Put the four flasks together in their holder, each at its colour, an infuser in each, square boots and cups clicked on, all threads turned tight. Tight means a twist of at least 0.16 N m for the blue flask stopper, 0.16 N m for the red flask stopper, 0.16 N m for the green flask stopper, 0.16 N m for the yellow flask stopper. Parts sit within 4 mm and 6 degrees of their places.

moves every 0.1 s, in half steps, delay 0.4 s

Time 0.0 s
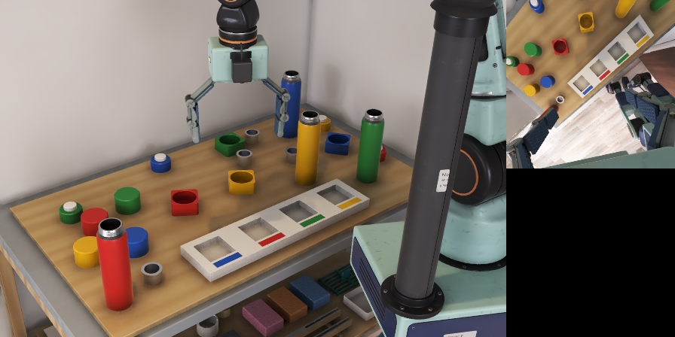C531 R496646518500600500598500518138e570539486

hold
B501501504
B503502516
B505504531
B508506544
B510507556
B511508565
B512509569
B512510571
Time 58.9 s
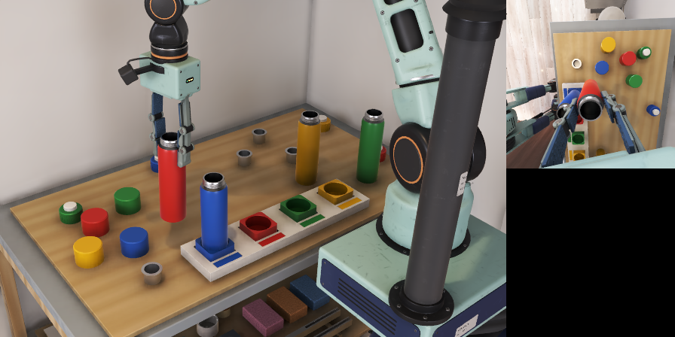C531 R467656526497600497422500563050e546549511

R614518485
R591518480499502497500
R562516486
R529510494498502499500
R508504498
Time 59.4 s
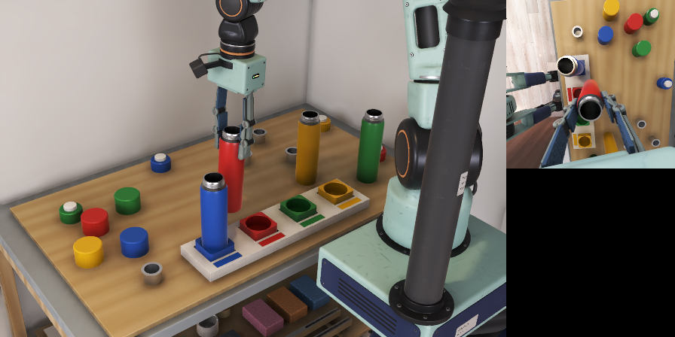C531 R496660537495600496425499567050e563542506

hold
hold
R500510500498498499500
R501520498e504510528
R500520500e504510524
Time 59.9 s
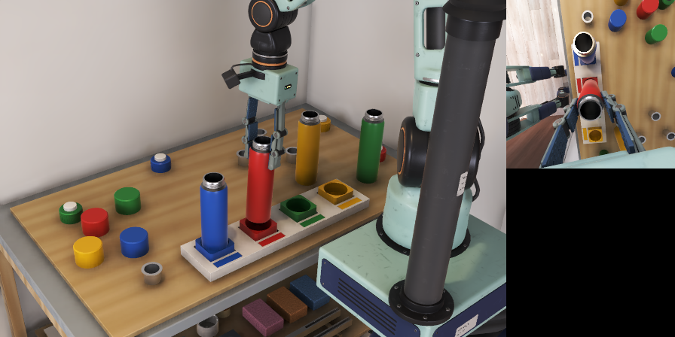C531 R507663535495600495426500568050e568539497

R502514501e499506513
R498516496504500498500
R492524490506500494500
R491528492506500494500
R493526496504500498500
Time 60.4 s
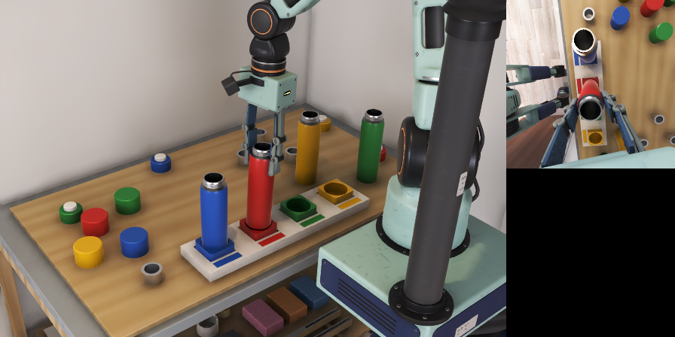C531 R507667535496600494426501567050e568540502

R499516497
R501504498500500500500
hold
hold
R500520500
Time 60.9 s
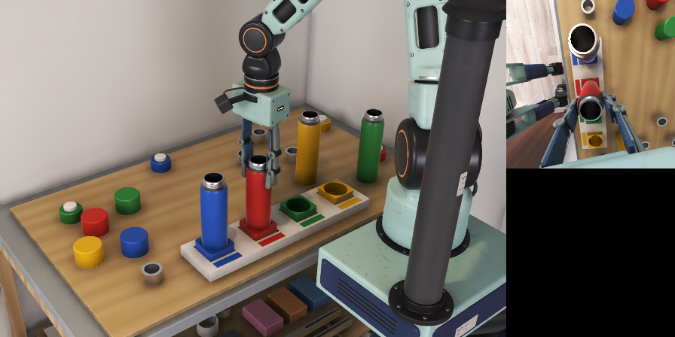C531 R506673533500600498426501567050e564542505

R500530500
R500520500
R501500498
R501496498
hold
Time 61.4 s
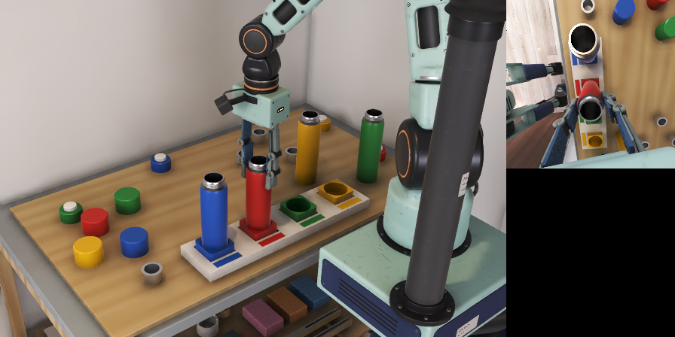C531 R506673533499600499426500567050e563542506

R500496500
hold
hold
hold
R500502500
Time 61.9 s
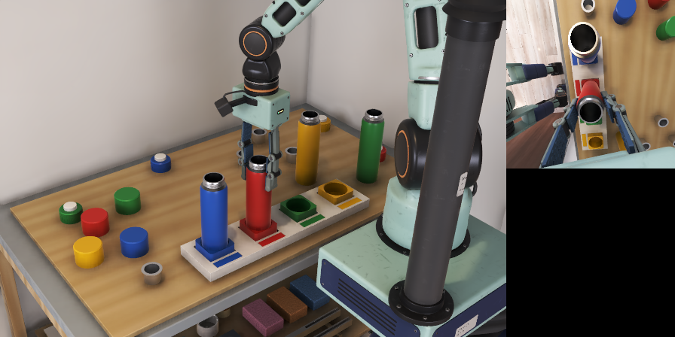C531 R506674533500600498426501567050e563542506

R500506500
hold
hold
R500492500
R500482500
R500484500
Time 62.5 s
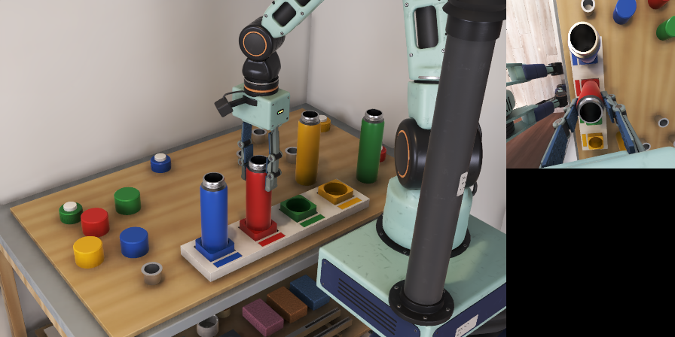C531 R506674533500600498426501567050e563542506

hold
hold
R499510502
R499518502
R500512500
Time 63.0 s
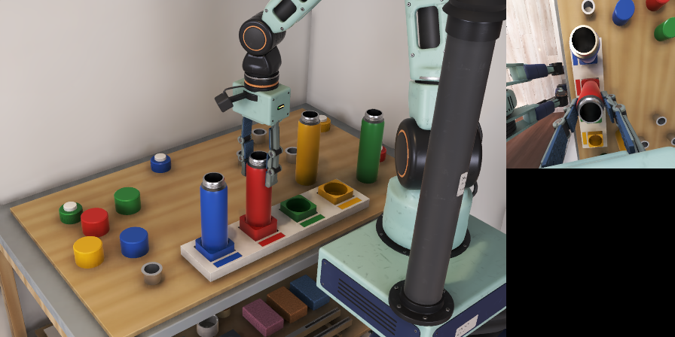C531 R506672533499600498426501567050e564542504

R501502498
hold
hold
R500502500500500500518
hold
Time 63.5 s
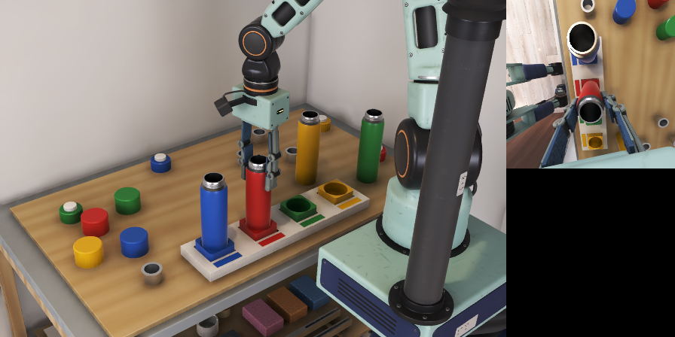C531 R506674533500600498426501567050e563542506

hold
hold
R500496500
R500482500
R502466504500502500500
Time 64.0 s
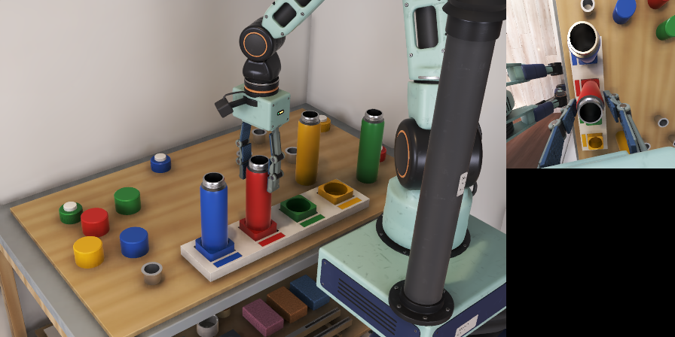C531 R506674533499600499426500567067e563542506

R517466517500508500500
R536474533500516500500
R560478555498528499500
R577478570500540500500
R585478577501548498500
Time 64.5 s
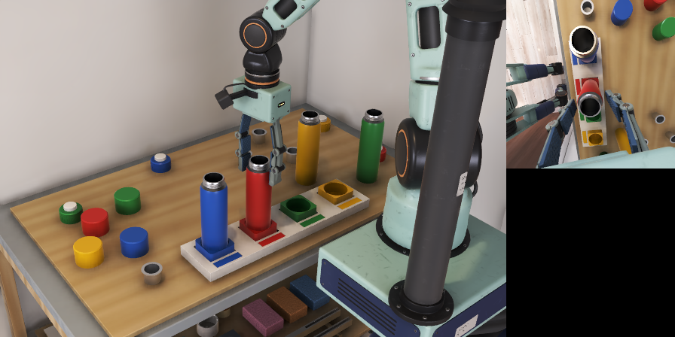C531 R506669534499600499427500568068e564541503

R586474578501554498500
R585474579499558497500
R586476582501560498500
R584482581501560498500
R583490580501558498500
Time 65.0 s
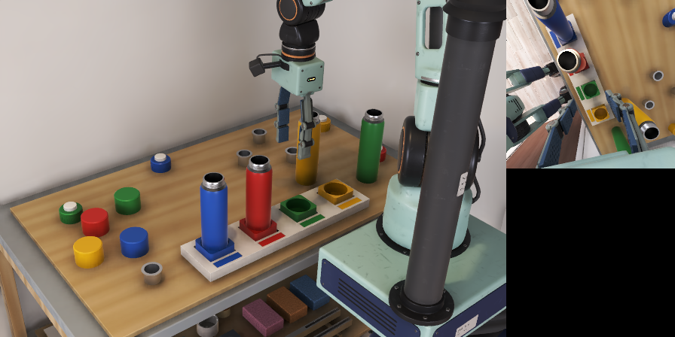C531 R525663551499600499454501589068e570539498

R586498582501558498500e528518543
R586504582501554498500e531522546
R585508579501548498500e527526549
R579512575501542498500e525528548
R563512561503532499500
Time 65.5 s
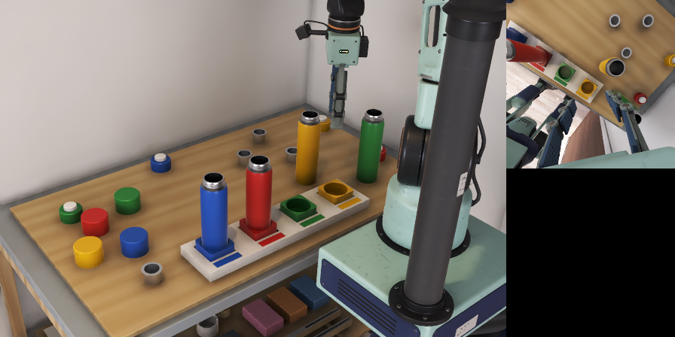C531 R549658573499600499510502600068e576541503

R546508544503520499500
R523504521
R506500506501502498500
hold
hold
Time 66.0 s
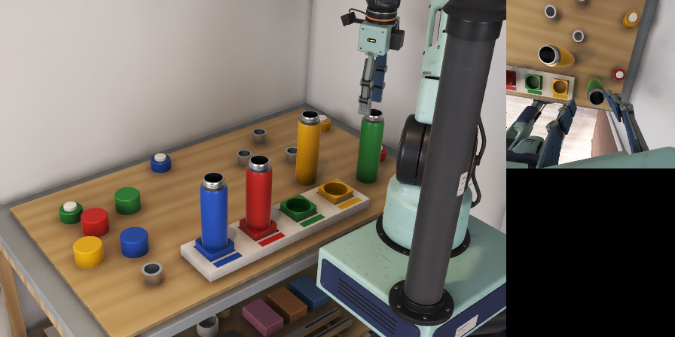C531 R570661593499600498547502588068e584548516

R499522497503500499500
R500544496
R499558497
R498556499
R498546499
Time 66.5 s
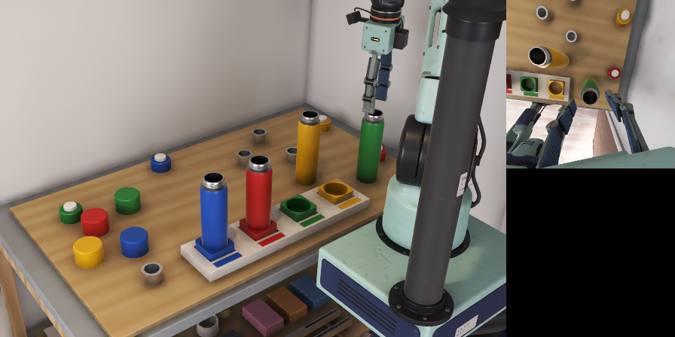C531 R572662594500600499549501587068e584549518

R500534500
R500518500
hold
hold
hold
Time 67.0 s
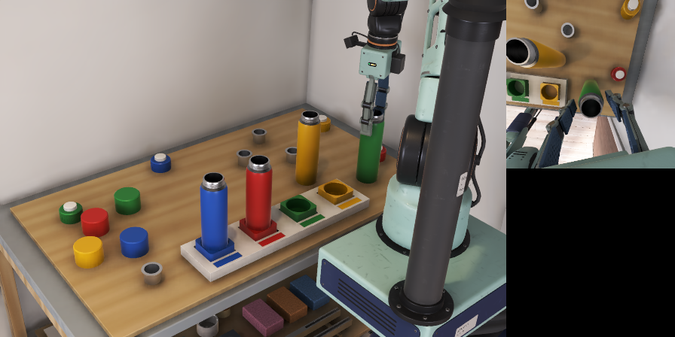C531 R572676594500600500549500587068e585553523

hold
R500500500500500500474
hold
hold
hold
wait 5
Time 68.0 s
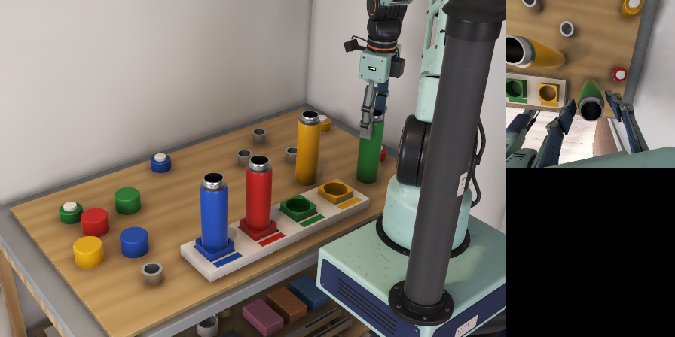C531 R572677594500600500549500587067e585553524

hold
R500488500
R500466500
R494442494
R483426483
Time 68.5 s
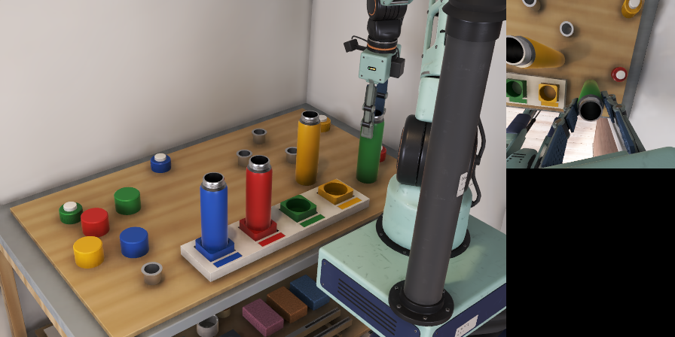C531 R572677594500600500549500587051e585553524

R463430461
R440448436
R425470422
R419484417
R417498417
